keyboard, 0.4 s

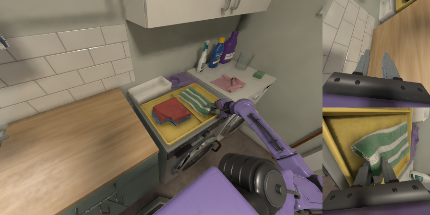R 308 534 510, -40 67 63, -36 -74 57, 30. L -488 297 185, 30 40 87, 30 82 -49, 33. Base. Head -32 46. Camera 573, 0 72 69, 100 0 0

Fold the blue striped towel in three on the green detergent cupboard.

R> d6 r5 s9
